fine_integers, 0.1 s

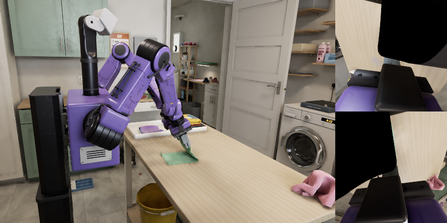R 475 -30 932, 40 -1 -92, 91 -7 40, 3. L 483 75 931, 39 -13 -91, -91 7 -40, 3. Base. Camera -8 -959 1357, 37 90 -24, 93 -37 2
47523,-2991,93200,20691,19168,4249,254,48263,7544,93127,-19326,21397,-5454,321,0,0,0

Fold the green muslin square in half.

45779,-2914,91861,20286,18962,4737,49,46423,7730,91888,-18982,21083,-5919,438,-2,-4,4
